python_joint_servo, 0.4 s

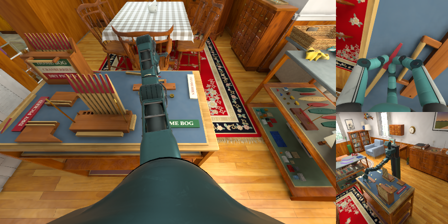R joints -11 72 42 -12 -73 -164, 741 103 884, 6 0 -100, -99 10 -6, 8, tips 0 -18 153, 9 5 150, -8 5 152. Torso joints 470. Base. Camera 103 1 1356, 59 1 -81, 1 -100 0
arm.servo_j([-0.189, 1.261, 0.736, -0.205, -1.269, -2.859])
arm.gripper.move(0.008)
arm.move_thumb(0.000, -0.018, 0.153)
arm.move_index(0.009, 0.005, 0.150)
arm.move_middle(-0.008, 0.005, 0.152)
torso.move(0.470)
base.move(0.000, 0.000, 0.000)

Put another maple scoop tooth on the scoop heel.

arm.servo_j([-0.188, 1.277, 0.738, -0.205, -1.286, -2.864])
arm.gripper.move(0.000)
arm.move_thumb(0.000, -0.008, 0.148)
arm.move_index(0.004, 0.002, 0.147)
arm.move_middle(-0.001, -0.001, 0.147)
